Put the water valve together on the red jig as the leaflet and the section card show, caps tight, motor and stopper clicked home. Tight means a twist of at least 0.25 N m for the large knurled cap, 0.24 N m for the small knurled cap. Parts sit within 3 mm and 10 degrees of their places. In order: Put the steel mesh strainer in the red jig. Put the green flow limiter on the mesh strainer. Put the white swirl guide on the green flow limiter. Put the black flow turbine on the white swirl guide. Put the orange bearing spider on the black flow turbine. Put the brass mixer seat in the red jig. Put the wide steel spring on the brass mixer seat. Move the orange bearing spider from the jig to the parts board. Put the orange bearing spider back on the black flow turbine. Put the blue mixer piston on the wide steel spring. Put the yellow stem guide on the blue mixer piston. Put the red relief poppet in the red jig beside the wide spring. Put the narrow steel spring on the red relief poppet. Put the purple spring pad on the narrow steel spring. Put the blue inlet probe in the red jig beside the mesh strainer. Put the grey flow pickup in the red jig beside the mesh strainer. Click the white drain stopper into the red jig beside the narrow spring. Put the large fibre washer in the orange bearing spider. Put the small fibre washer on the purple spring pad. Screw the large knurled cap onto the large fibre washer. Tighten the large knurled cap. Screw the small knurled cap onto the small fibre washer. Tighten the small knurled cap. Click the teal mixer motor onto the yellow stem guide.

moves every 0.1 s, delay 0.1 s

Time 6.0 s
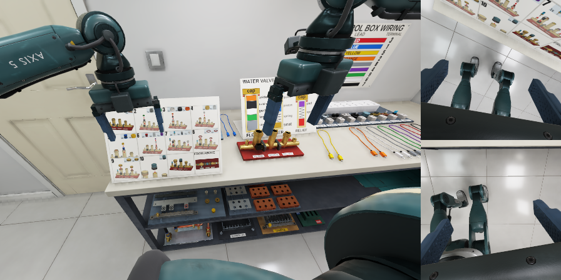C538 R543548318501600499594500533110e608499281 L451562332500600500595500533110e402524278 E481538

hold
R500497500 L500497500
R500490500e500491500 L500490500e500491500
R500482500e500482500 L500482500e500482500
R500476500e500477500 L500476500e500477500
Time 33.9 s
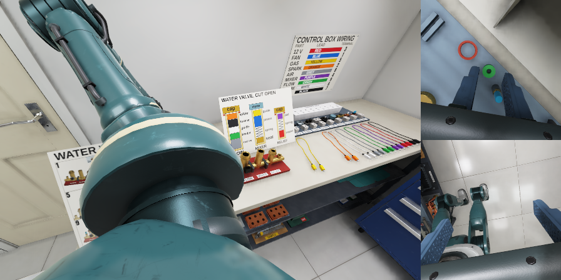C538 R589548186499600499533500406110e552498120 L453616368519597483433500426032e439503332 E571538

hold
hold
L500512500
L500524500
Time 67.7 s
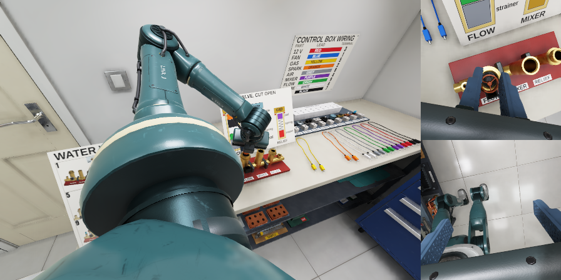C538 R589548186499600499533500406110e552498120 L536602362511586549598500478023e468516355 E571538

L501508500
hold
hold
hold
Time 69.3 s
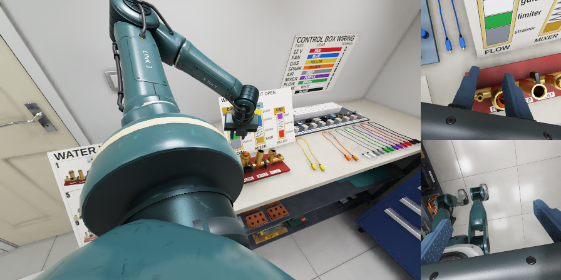C538 R589548186499600499533500406110e552498120 L525593374504591541600500491032e461504347 E571538

L453488527490487500500
L451490524490487500500
L450493521491487499500
L449496519491487499500
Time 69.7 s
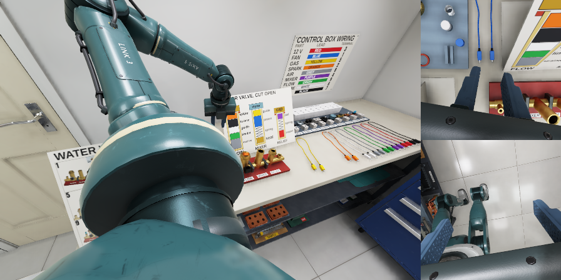C538 R589548186499600500533500406110e552498120 L505588385498596527599500510030e450499337 E571538

L447499516491487499500
L446502514490487499500
L446505510491487498500
L446508508491487497500
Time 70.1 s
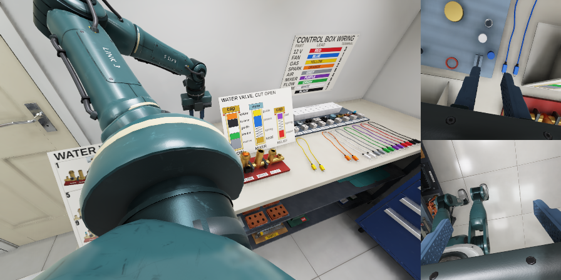C538 R589548186499600500533500406110e552498120 L482588392496599513596500529030e442501332 E571538

L446510505492488497500
L447514502493490497500
L448517499495492498500
L449520497
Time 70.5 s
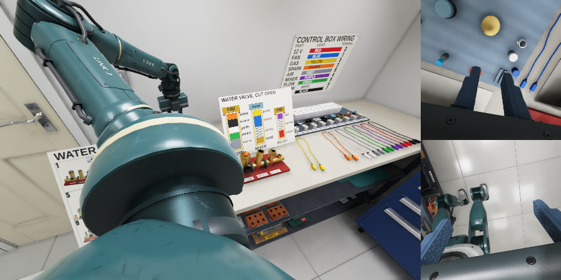C538 R589548186499600500533500406110e552498120 L459593393500600501589499545030e435505329 E571538

L450523494
L452527490500500500500
L454530487
L458533484
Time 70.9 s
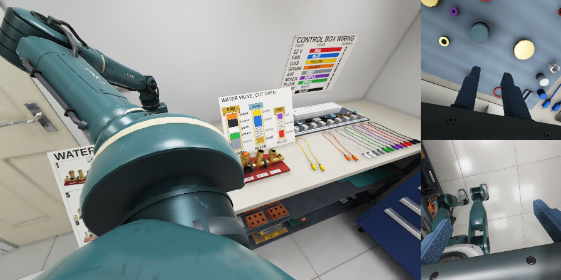C538 R589548186499600500533500406110e552498120 L438603390501600500588499547030e428511325 E571538

L462534482
L467535480
L474533481
L483528484
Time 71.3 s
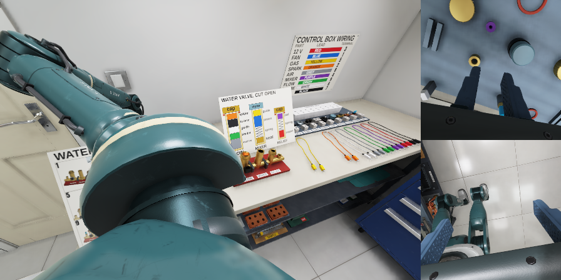C538 R589548186499600500533500406110e552498120 L422618382500600500589500546030e423518321 E571538

L491518489
L497508495
hold
L500500500
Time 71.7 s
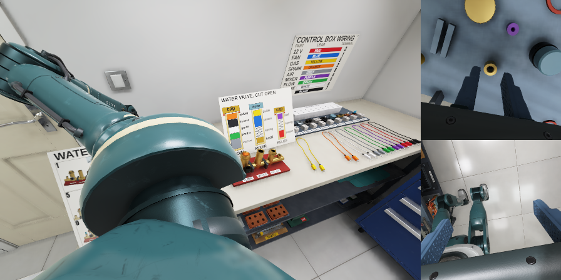C538 R589548186499600499533500406110e552498120 L418624378500600500589500546030e420521320 E571538

hold
L500503500
L499509500
L499513500
L500513500
